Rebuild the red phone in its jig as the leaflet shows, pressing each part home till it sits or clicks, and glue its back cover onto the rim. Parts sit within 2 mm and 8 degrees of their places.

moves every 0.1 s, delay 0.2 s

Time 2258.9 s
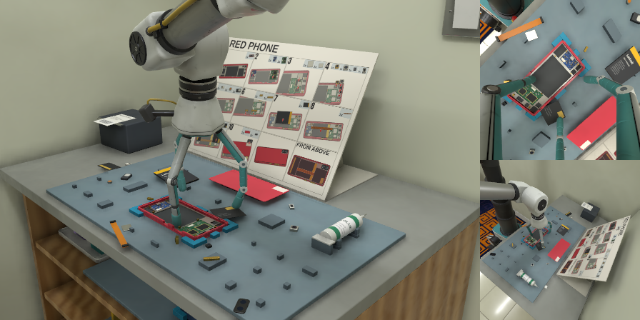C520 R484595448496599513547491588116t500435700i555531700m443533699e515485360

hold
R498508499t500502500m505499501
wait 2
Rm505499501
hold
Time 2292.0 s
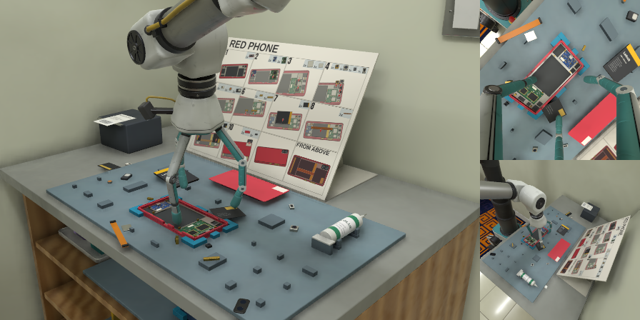C520 R484594448497599515550489586113t500437700i555531700m445530700e515485358

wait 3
R499506500500500501500
R499510500499500501500e500500508
R498511501499497502500
R496508502499495501500
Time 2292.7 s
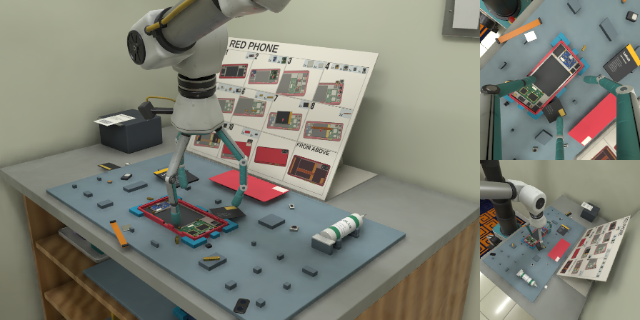C520 R484594448496599515550489586115t500436699i555531700m445532699e515485357

R496507501499495501500m500501501
Rt500501501
R498506500500498501500m503503502
Rm504503502
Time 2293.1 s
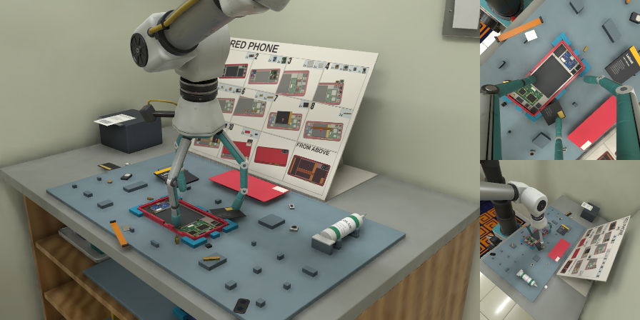C520 R484596448495599513548491587116t500435699i555531700m442530698e515484360

R498507499m505503502
Rm505503501
Rt500502501m505503501
Rm505502501
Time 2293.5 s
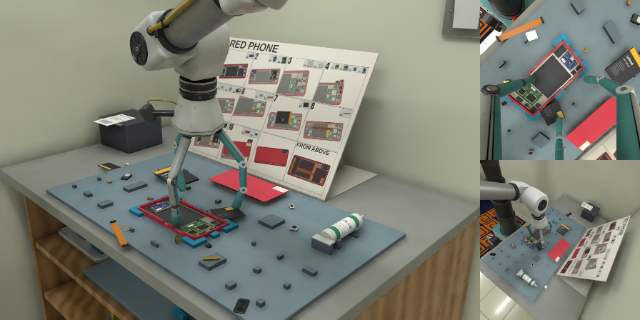C520 R484596448495599513547491588117t500435699i555531700m442531699e515484361

Rm505502501
Rt500503500
Rm505501501
Rm505500501
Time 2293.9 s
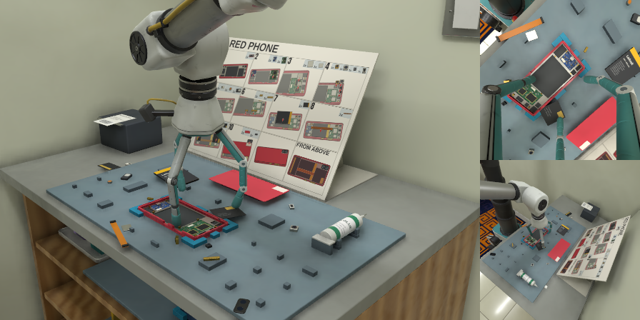C520 R484595448495599513547491588117t500435700i555531700m444533699e515484361

hold
Rm504499501
Rm504498502
hold
Rt500504501
R498507499m504497501
R499502498502502500500
R500497497502505499500t500504500
R499496496m503497501
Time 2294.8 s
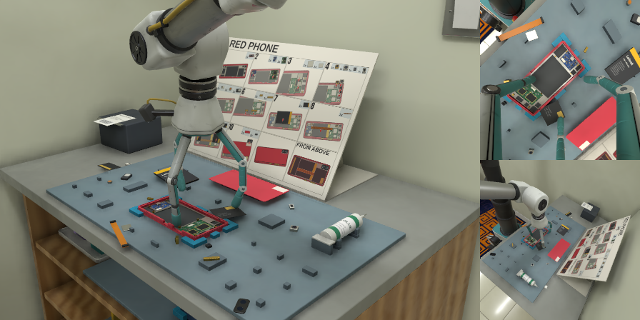C520 R484595448495599513546491588116t500435700i555531700m445534700e515484361

R498496497502503500500t500500499m501497501
Rt500497500m498499500
Rm497501499
hold
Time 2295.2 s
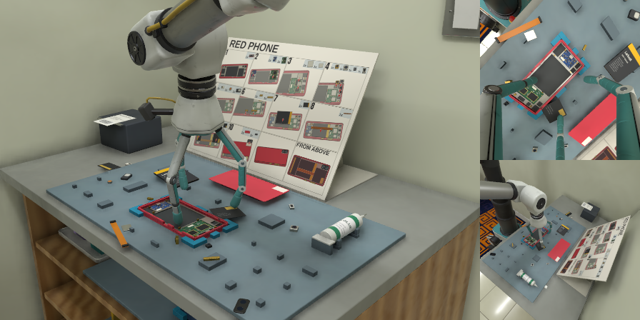C520 R484594448497599514550489586110t500439700i555531700m448531701e515484358

Rm498501499
R499503500
R499508500499500501500
R498511500498498502500
R497509501498495502500
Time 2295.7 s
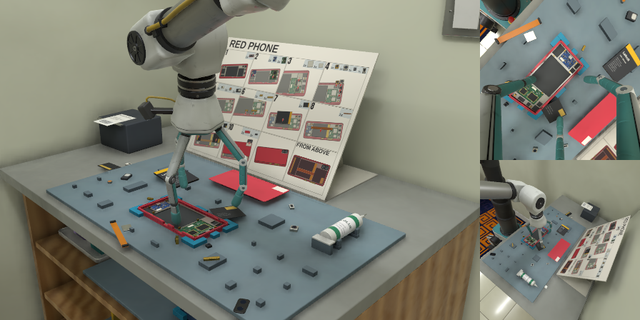C520 R484594448497599515551488586115t500436700i555531700m445532700e515484358

R496508501499494501500
hold
Rm503502501
Rm504503502
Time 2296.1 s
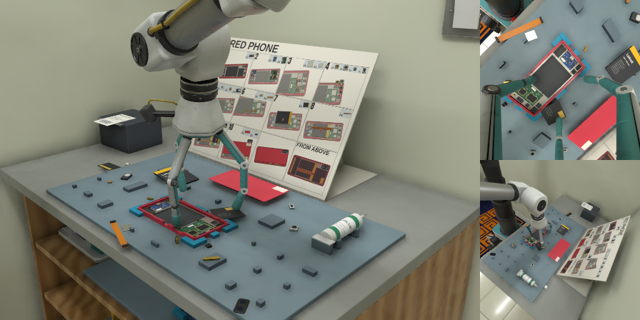C520 R484596448495599513548491587116t500436700i555531700m442530699e515484360

Rm505503502
Rm505503502
Rm505502501
Rm506502501
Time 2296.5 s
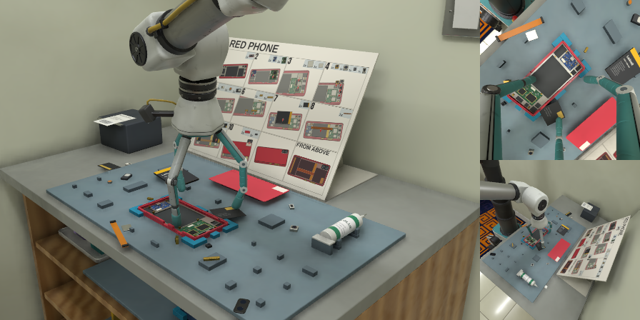C520 R484596448495599513546491588116t500436699i555531700m442531699e515484360

hold
hold
hold
Rm505500502
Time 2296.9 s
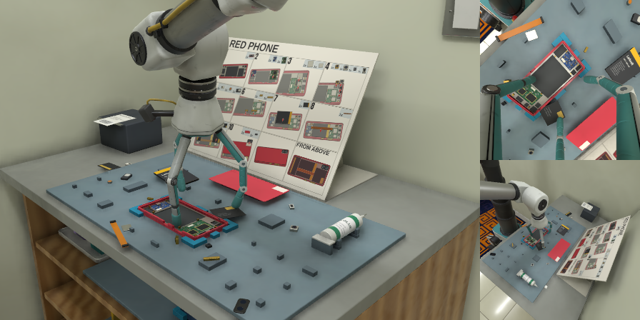C520 R484596448496599513547491588116t500436699i555531700m444533699e515484361

hold
Rt500501500m505499502
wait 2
Rm504498501
Rt500502501
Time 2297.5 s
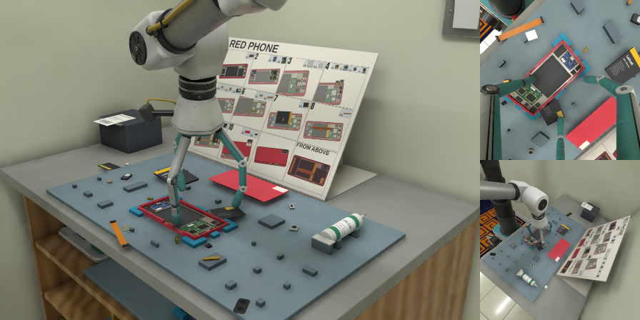C520 R484595448496599513546491588116t500435699i555531700m445533700e515484361

R498505498501501501500
R499499497502504500500m504497501
R500496496502505500500m504497501
R499496497t500502500
Rt500500499m500498500
Rt500499500m498500499
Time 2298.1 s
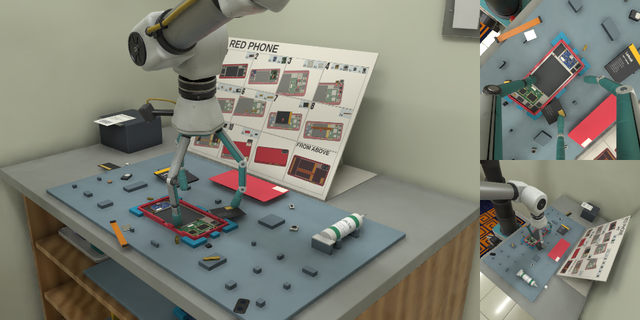C520 R484595448497599514550490586112t500437700i555531700m448532700e515485359

Rm497501499
Rt500499500m497501499
hold
R499505499
R499509500499500501500
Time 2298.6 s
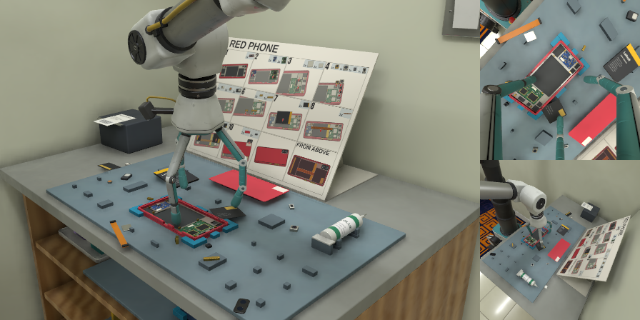C520 R484594448496599515550489586114t500436700i555531700m445532700e515484358

R498511501499497501500
R497508502499494501500
R496507501m500501501
R497506501500496501500
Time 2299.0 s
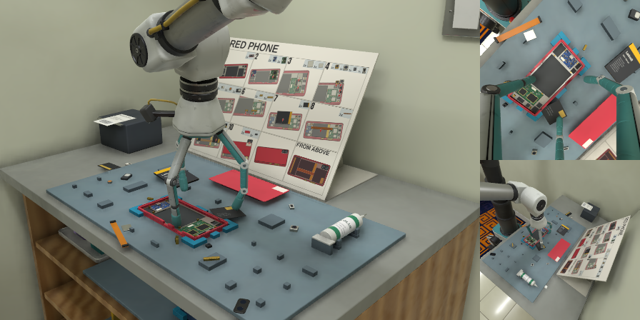C520 R484596448495599514549490586115t500435699i555531700m444531699e515485359

Rm503503501
hold
Rt500502501m504503501
Rm504503502
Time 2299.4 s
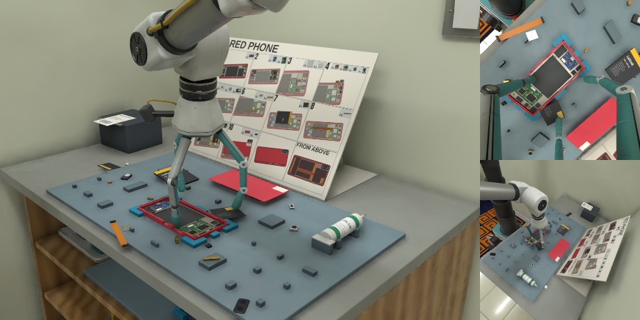C520 R484596448495599513546491588117t500435699i555531700m442531699e515485360

Rm505503502
R498507499
hold
Rt500503500
hold
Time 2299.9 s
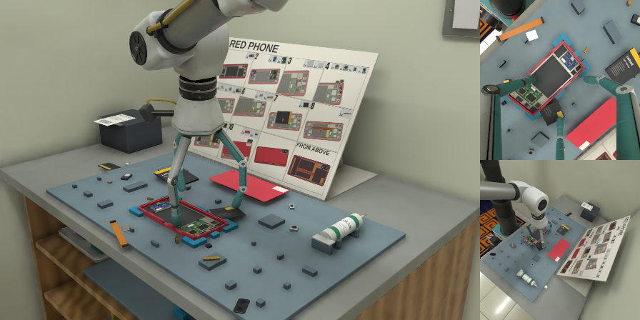C520 R484595448495599513546491588117t500435700i555531700m444533700e515485360

Rm504500501
Rt500503501
Rm504499501
hold
Rm504499501
Rm504498501
R498507498501500502500
R499502497502503500500t500504501
R500497496502505499500t500504500m504498501
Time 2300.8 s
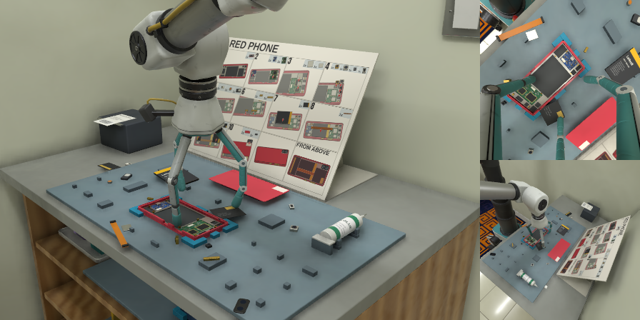C520 R484595448495599513546491588116t500435700i555531700m444533699e515485360

R499496497502505499500m503497501
R498496498m501496500
Rt500498500m498499500
Rt500497500m497501499
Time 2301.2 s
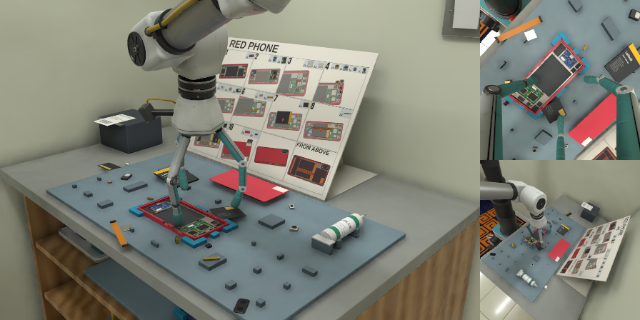C520 R484595448497599514550489586111t500439700i555531700m448532700e515485358

hold
hold
R499505500500500501500m499500500e500498505
R499510500499499502500
R498511501499496502500
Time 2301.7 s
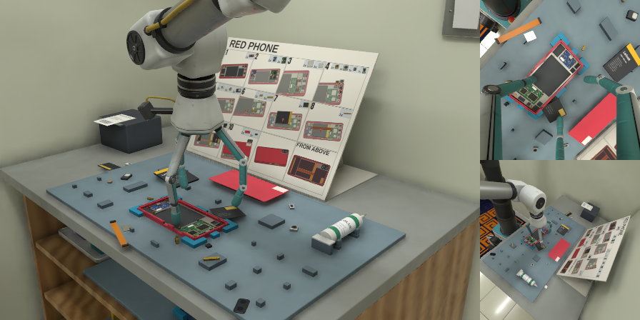C520 R484594448497599515551489586114t500436700i555531700m445532699e515485358

R497508501499494501500
R496508501
R497507500500496501500m502502501
R497507500500498501500m503503501
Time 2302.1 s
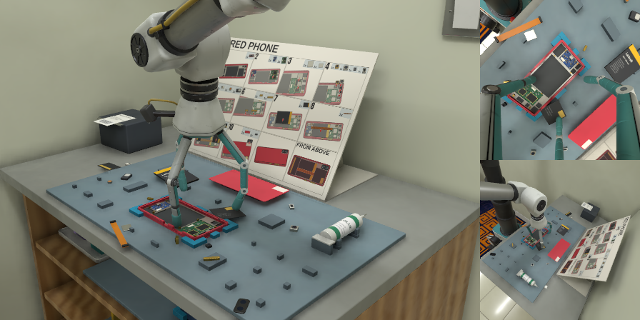C520 R484596448495599514548490587115t500436699i555531700m443530699e515484359

R498507499
Rm504504501
Rm505503501
hold
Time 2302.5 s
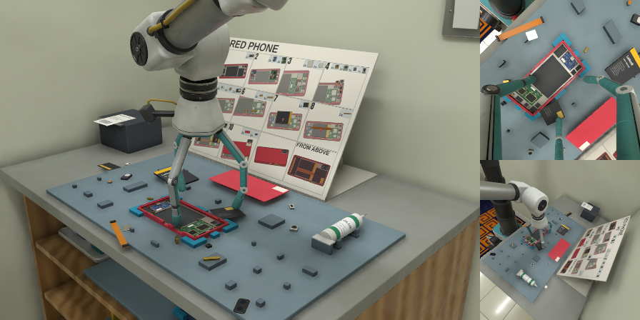C520 R484596448495599513546491588116t500435699i555531700m442531699e515484361

hold
Rm505502502
hold
hold
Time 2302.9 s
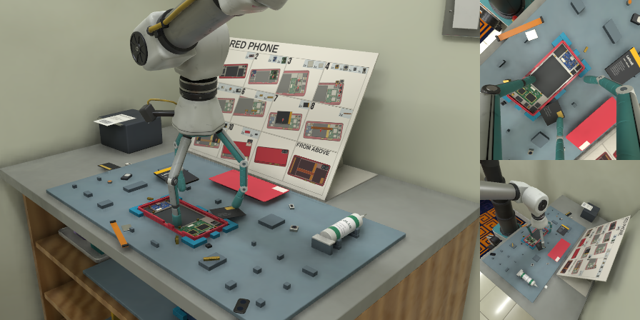C520 R484596448495599513546491588116t500435699i555531700m444533699e515484361

Rt500502501
Rm504500501
hold
Rm503499501
Rt500503500
Rm503498501
R498507498
R498502497502502500500
R499497496502505499500m503497501
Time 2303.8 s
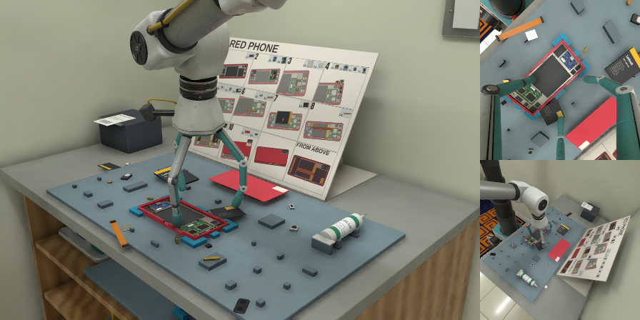C520 R484595449495599513546491588116t500435699i555531700m445534699e515484361

R499496496502505499500m502497501
hold
Rt500499500m498499500
Rm497501499
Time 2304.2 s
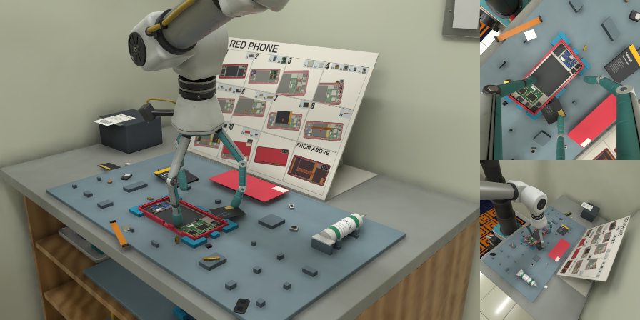C520 R484595448497599514549489586112t500438700i555531700m448532700e515484359

Rt500498500
Rt500499500
R499502499500500501500
R499507499
R498510500499499502500
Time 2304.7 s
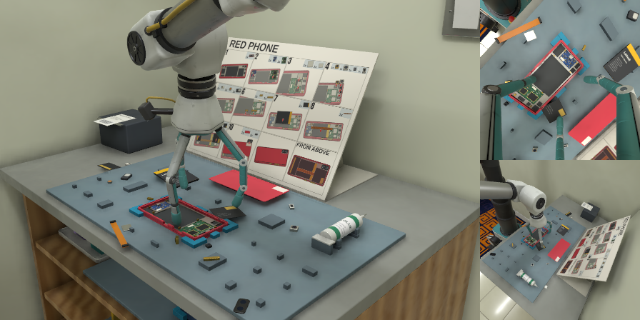C520 R484594448497599515550489586115t500436700i555531700m445532700e515484358

R497509501499495502500
R496507502499494502500
hold
Rm503502501
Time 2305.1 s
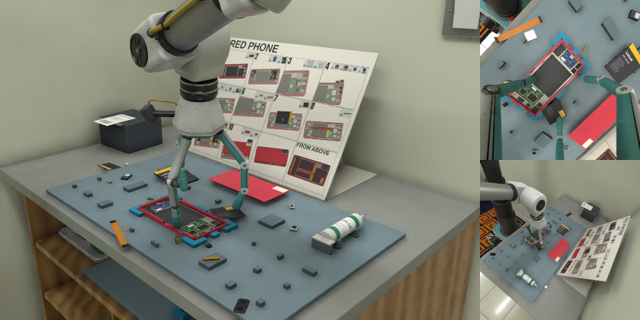C520 R484596448495599514549490586115t500436700i555531700m443531699e515484359

Rm504502501
Rm505502501
Rm505502502
Rm505502502
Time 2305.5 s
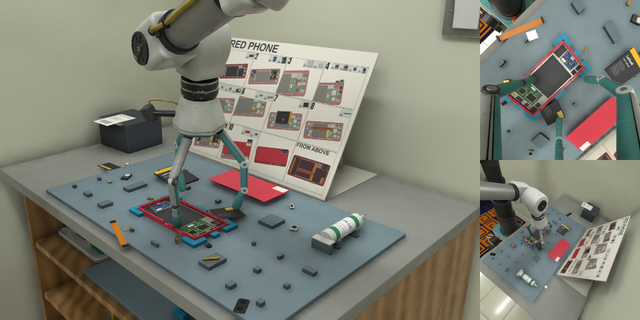C520 R484596448494599513546491588117t500435699i555531700m442531699e515484360

R497507499m505502502
Rt500502500
Rm505501501
hold
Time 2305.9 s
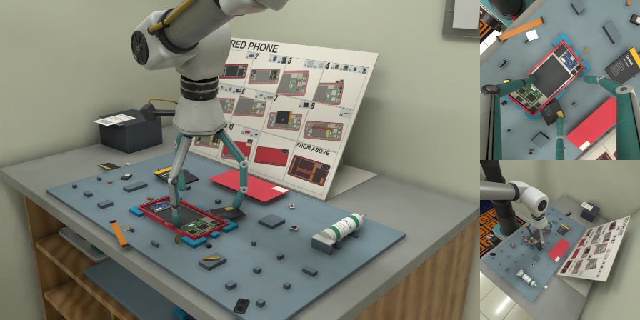C520 R484595448495599513546491588117t500435699i555531700m443533699e515484360

Rm505500501
Rm505499501
Rt500503501
hold
Rm505498501
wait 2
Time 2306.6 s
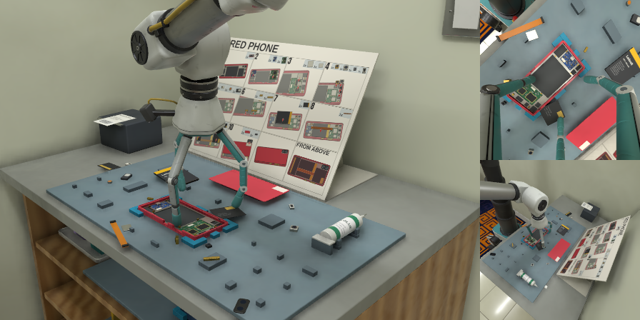C520 R484595448495599513546491588116t500435699i555531700m445534699e515484360

R498504498501501501500t500504501m504497501
R499499497502504499500
R499496496502505499500
R498496497502504499500m503496501
Rt500499500m501497501
Rt500498499m498500500
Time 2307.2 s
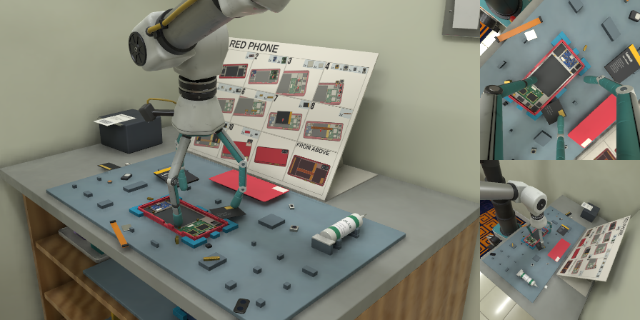C520 R484595448496599514550490586111t500439700i555531700m448532700e515484359

R499500500t500497499m496502499
hold
hold
R499505500499500501500
